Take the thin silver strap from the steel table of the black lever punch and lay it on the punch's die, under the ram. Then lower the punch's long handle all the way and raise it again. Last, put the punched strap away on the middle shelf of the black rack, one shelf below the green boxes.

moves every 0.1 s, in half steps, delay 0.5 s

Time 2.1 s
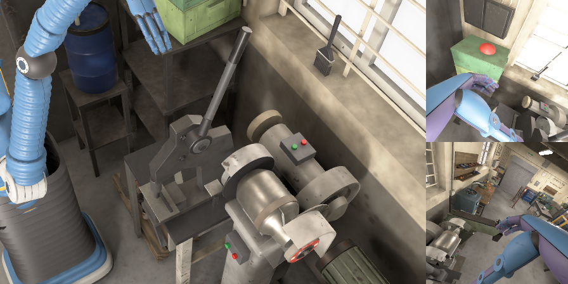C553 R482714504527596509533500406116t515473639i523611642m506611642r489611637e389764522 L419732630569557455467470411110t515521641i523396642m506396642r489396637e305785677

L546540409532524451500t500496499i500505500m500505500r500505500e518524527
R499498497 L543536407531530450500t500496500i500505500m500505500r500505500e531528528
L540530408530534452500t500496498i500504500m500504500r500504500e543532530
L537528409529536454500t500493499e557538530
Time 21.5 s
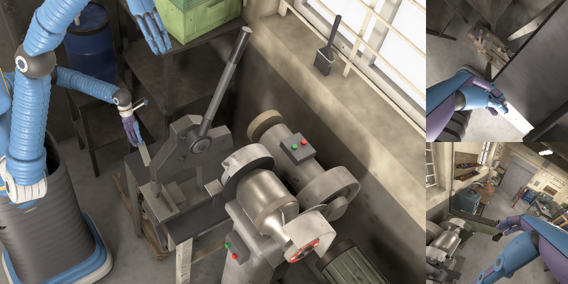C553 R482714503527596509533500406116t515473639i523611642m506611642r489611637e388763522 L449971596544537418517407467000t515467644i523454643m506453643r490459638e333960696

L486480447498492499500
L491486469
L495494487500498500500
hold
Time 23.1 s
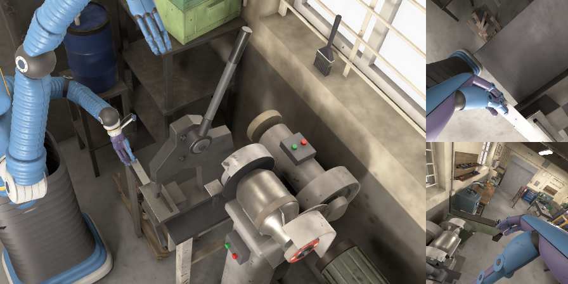C553 R483714503527596509533500406116t515473639i523611642m506611642r489611637e388763522 L447961564556536425521407472000t515467644i523454643m506453643r490459638e353967679

L514506471
L513506477
L510504478
L506500487
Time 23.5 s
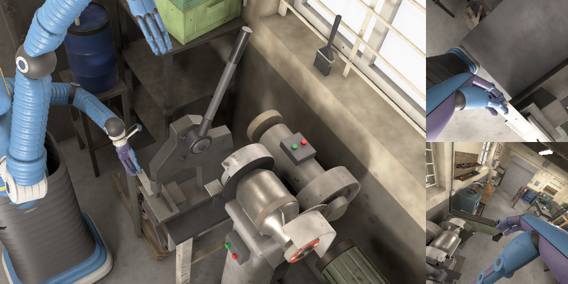C553 R483714503527596509533500406116t515473639i523611642m506611642r489611637e388763522 L454965553556536425521407471000t515467644i523454643m506453642r490459638e361970671

L500498496
hold
hold
hold
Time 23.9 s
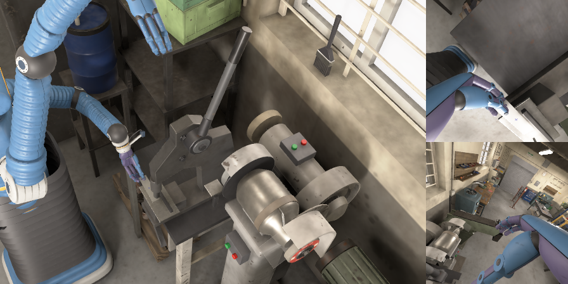C553 R483714503527596509533500406116t515473639i523611642m506611642r489611637e388763522 L457967547556536425521407471000t515467644i523454643m506454642r490459638e364971667

hold
hold
L496496503
hold
hold
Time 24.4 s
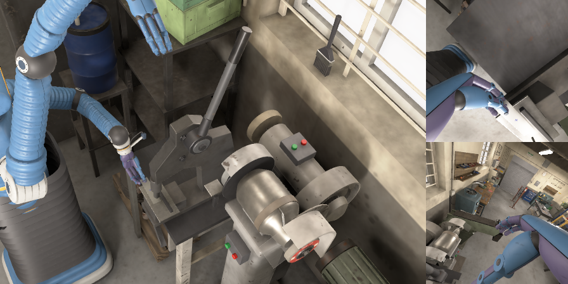C553 R483714503527596509533500406116t515473639i523611642m506611642r489611637e388763522 L458967546556535425521407471000t515467644i523454643m506454642r490459638e365971666

hold
L500498500504500502500t501494500i499504498m500503499
L500496500505500504500t500501500i500501500m500501500
L499494497505500504500i500499500m500499500r500499500
L499494497505500504500
L498496499505500503500t500501500i500499499m500499499r500498500
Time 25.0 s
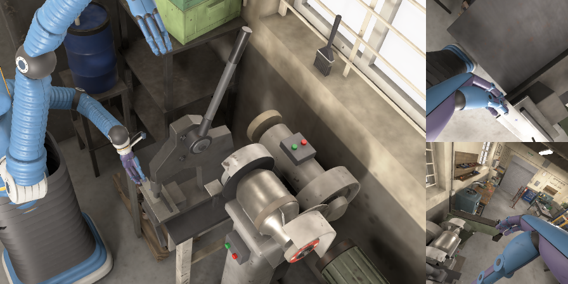C553 R483714503527596509533500406116t515473639i523611642m506611642r489611637e388763522 L458967546556536425521407471000t515467644i523454643m506454642r490459638e365971666

L498496499505500503500i500499499m500499499r500498500
Lt500505501i500495500m500494500r500494500
Lt500510501i500488500m500490500r500488500
Lt500511500i499487500m500488500r500482500
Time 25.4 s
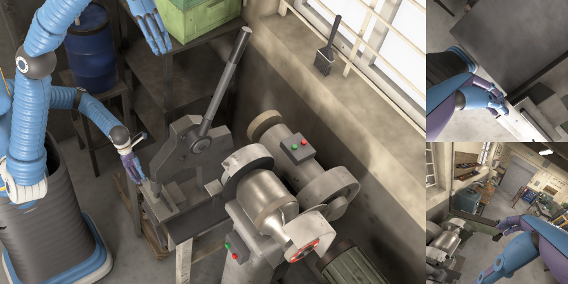C553 R483714503527596509533500406116t515473639i523611642m506611642r489611637e388763522 L458967546555540426524408468001t515469644i523453643m506452643r490458638e367969666

Lt500511500i500488500m500489500r500488499
Lt500510499i500490500m500489500r500486500
Lt500511499i500490500m500489500r500488500
Lt500511499i500490500m500489500r500487501
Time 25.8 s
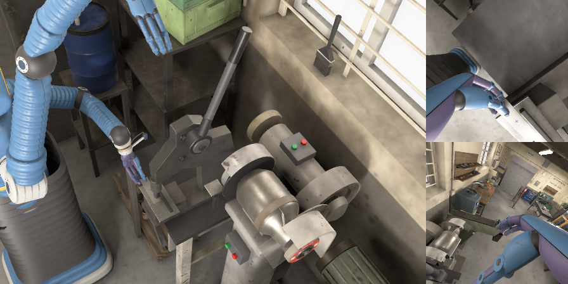C553 R483714503527596509533500406116t515473639i523611642m506611642r489611637e388763522 L458967546554542427525409466012t515474645i523447642m506446642r490451637e369968665

Lt500512499i500489500m500490500r500488500
Lt500509499i500492500m500492500r500491500
Li500495500
Lt500501500
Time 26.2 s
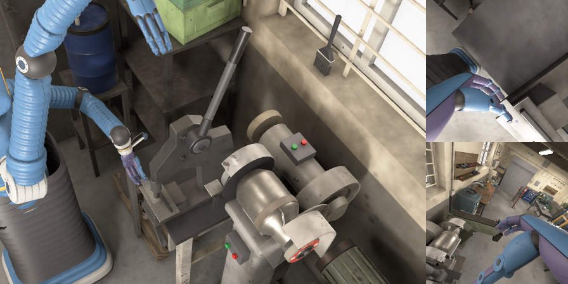C553 R483714503527596509533500406116t515473639i523611642m506611642r489611637e388763522 L458967546554542427525409466040t515486644i523432642m506432642r490432637e369968665

Lt500499500
hold
hold
hold
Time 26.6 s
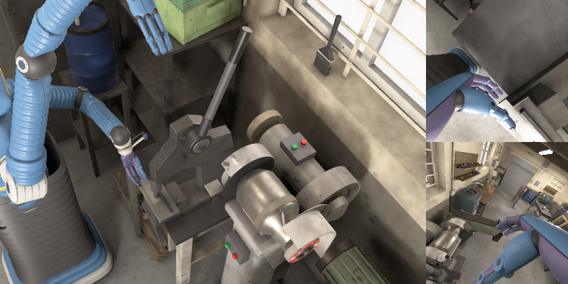C553 R483714503527596509533500406116t515473639i523611642m506611642r489611637e388763522 L458967546554542427525409466063t515498643i523421642m506420642r490420637e369968665

L498496499505500504500
L498496499510500507500e520492490
L497496496515500510500
L498498495518500513500e547458494
L500498496521500517500e563428504
L499498497523500518500e565416507
L499502497518500513500e552430503
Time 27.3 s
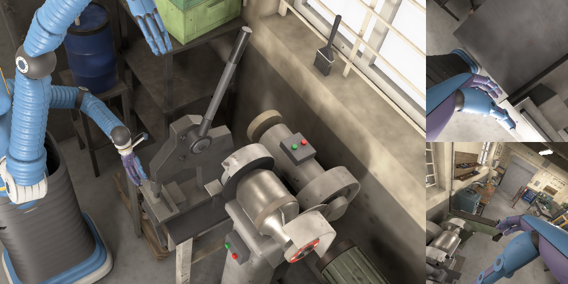C553 R483714503527596509533500406116t515473639i523611642m506611642r489611637e388763522 L458967546553546429527411463062t515497643i523420642m506420642r490420637e371967665

L499506497514500509500e535450501
L498516499508500506500
L497520501
L496516500
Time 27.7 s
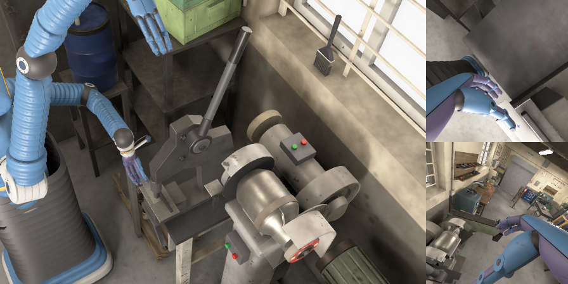C553 R483714503527596509533500406116t515473639i523611642m506611642r489611637e388764522 L458968546547561436537421451062t515497643i523420642m506420642r490420637e382954664

hold
L503502490
L512502479t500495501
L518502467
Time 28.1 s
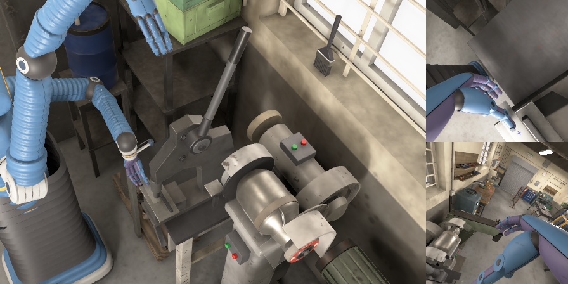C553 R483714503527596509533500406116t515473639i523611642m506611642r489611637e388764522 L458972545544567441540426446064t515499643i523420642m506420642r490420637e387949664

L522500459t500494501
L523500458t500493501
L523502458t500492501
L520502463
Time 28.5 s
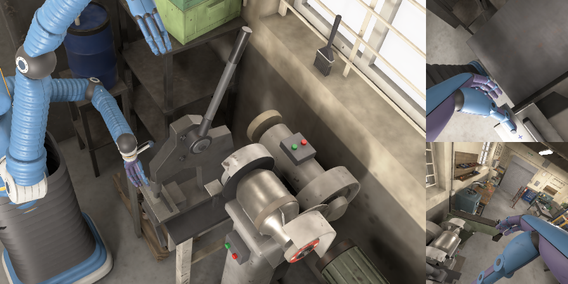C553 R483714503527596509533500406116t515473639i523611642m506611642r489611637e388764522 L459973544545567440540425447066t515501643i523420642m506420642r490420637e388949663

L517502470t500492501
L510502480
Lt500492501
hold
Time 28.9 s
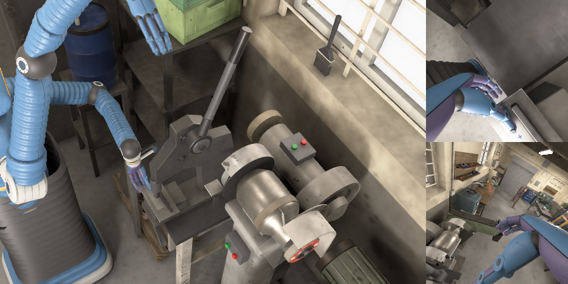C553 R483714503527596509533500406116t515473639i523611642m506611642r489611637e388764522 L463973536545567440540425447065t515500643i523420642m506420642r490420637e393948656

hold
Lt501492501
L497504501
L497504505
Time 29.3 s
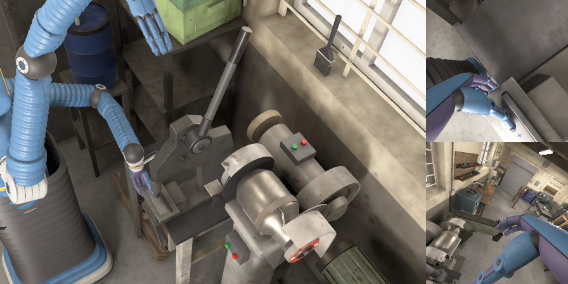C553 R483714503527596509533500406116t515473639i523611642m506611642r489611637e388764522 L466972532545566440540425447063t515498643i523420642m506420642r490420637e396948652

L497504510
hold
Lt501491501
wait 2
R511494487492498498500t500503501i500497500m500497500r500497500e511500492 L496496503
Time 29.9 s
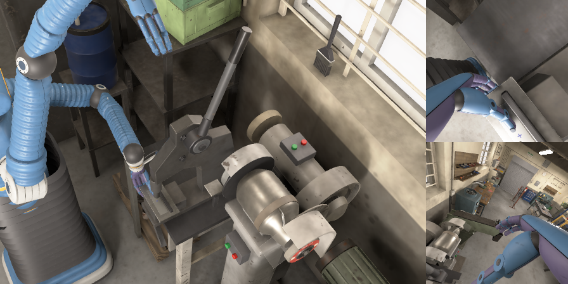C553 R483714503527596509533500406116t515473639i523611642m506611642r489611637e388764522 L466972532545566440540425447063t514498643i523420642m506420642r490420637e395947652

R530492470484498497500t500506502i500493500m500493500r500493500e518500482 L496488503t502490502
R554488448473496496500t500509502i500491500m500490500r500490500e526498468 L496482503
R572484433463494493500t500510501i500490500m500490500r500490500e531500464 L497478501t501494501
R584482423454492493500t500509503i500490500m500490500r500490500e541506475 L500478500t501497500
R589482421450494494500t500508502i500489500m500490500r500490500e551516491 L498482499t500504499
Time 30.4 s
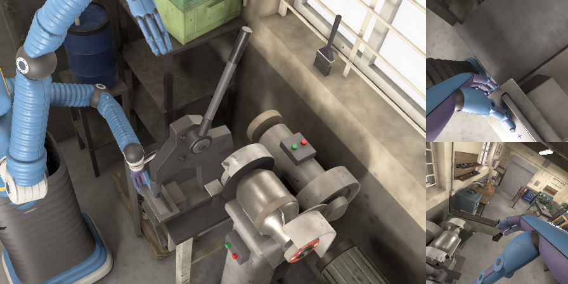C553 R483714502527596509533499406116t515473639i523611642m506611642r489611637e388764521 L466972533545567440540425447063t514498643i523420642m506420642r490420637e395947653

R594482425447496494500t500511500i500489500m500489500r500489500e558520499 Lt499507499
R595482428444496497500t500512500i500489500m500489500r500489500 L495494506t499507499
R595480428444498497500t500502502i500499500m500501500r500496500 L490494517
R596480426444500497500t500510503i500495499m500499499r500498500 L482494529
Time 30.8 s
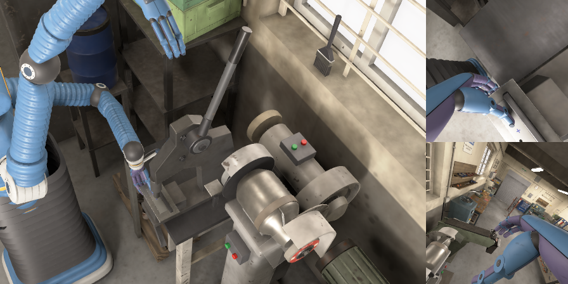C553 R496712490530595489536478409100t515484641i523599642m506599642r490600637e395763514 L466969533544567441540426446054t516489645i523420642m506420642r490420637e396945652

R596480424442500496500t500495497i500498500m500497500r500498500 L468492547e481472558
R598482425439500497500t500499496m500495500 L459492562e473460578
R596482424439502497500t500499498m500497501 L455488574
R596482424437502496500t500502500m500499500 L455492570
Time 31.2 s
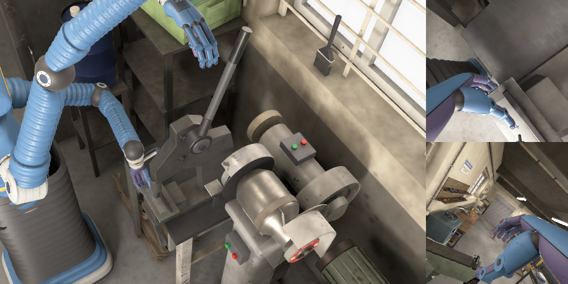C553 R517708472533584456539446425073t515497643i523585642m506586642r490586637e407768513 L466968533544567441540426446061t515496643i523420642m506420642r490420637e396945654

R596480422436502496500t500503500e579544485 L467492555
R590480419434502495500t500503500e583550480 L476494535
R579480418434502495500t500507502i500495500m500497500e587560476 L488494516
R570484420435502497500t500518504i499489499m500494499 L493498505
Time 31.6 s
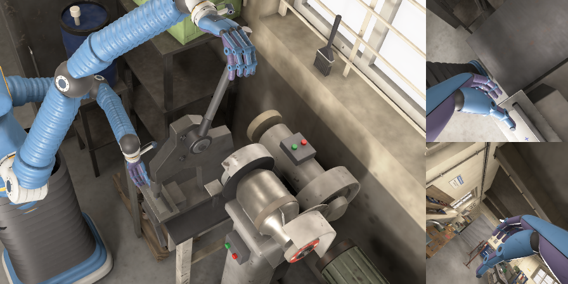C553 R538704454533559427538420453075t515494642i523583642m506584642r490584637e421774512 L459967544545567441540426446062t515497643i523420642m506420642r490420637e390940668

R556482429435504502500t499500500i500501500m500501500
R542480440436506504500t500495498m500503500
R530482457439510506500
R521488470444514506500
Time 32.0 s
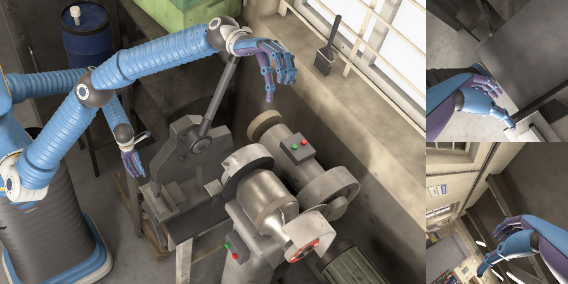C553 R558698437532520408535407492069t515498642i523583642m506583642r490584637e437783507 L453966554545567441540426446062t515497643i523420642m506420642r490420637e384939675

R518496482444518506500
R517504493444520506500
R517514506442522505500
R514522522438522504500
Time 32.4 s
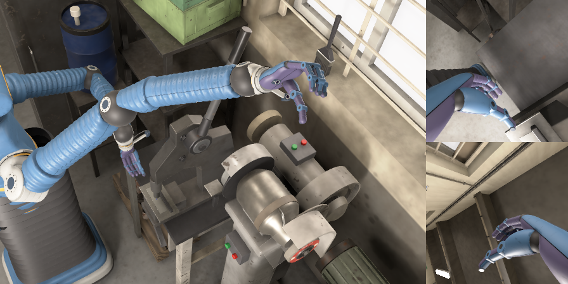C553 R570693422529479407538413531066t515501643i523582642m506583642r490584637e454798499 L453966554544567441540426446062t515497643i523420642m506420642r490420637e384939675

R510530540437520503500e555600455
R508538557436516500500e546594464
R503542572434512499500e540592468
R495548584432510498500
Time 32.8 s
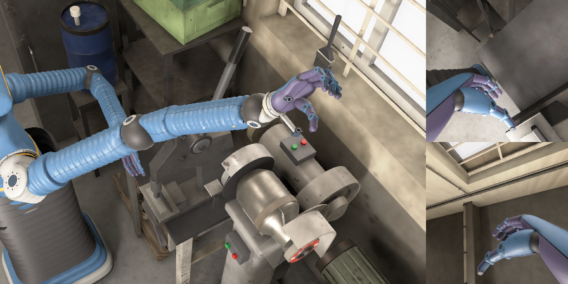C553 R575692419520446418548432556068t515500643i523583642m506583642r490584637e468816488 L453966555544567441540426446062t515497643i523420642m506420642r490420637e384939675

R488552594433510496500
R483558600434508495500
R476558606435506493500
R466558608436504489500e515564478
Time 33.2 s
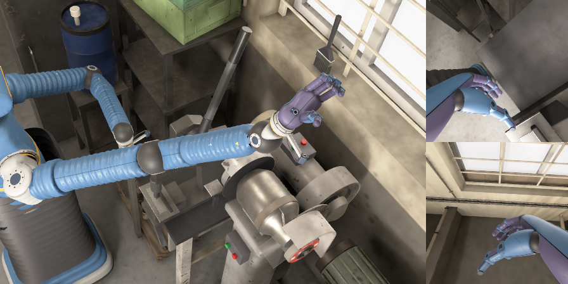C553 R578698428512417446557461572068t515500643i523583642m506583642r490584637e479836480 L453966554544567441540426446062t515497643i523420642m506420642r490420637e384939676

R460554610436504485500e509550486
R457552612439502479500
R455550612442502477500
R458552611443500475500
